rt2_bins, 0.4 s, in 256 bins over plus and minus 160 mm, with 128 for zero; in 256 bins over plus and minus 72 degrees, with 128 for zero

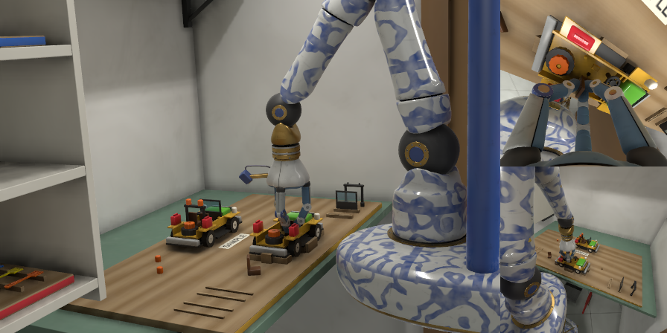R 353 6 73, 0 -3 -100, 0 -100 3, 0, tips 0 -14 146, 5 2 146, -5 1 146. Base. Camera -203 1212 471, 46 -86 -20, -89 -46 -6

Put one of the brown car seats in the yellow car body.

0 128 128 141 128 128 128 199 128 128 128 128 128 128 128 128 128 128 128 128
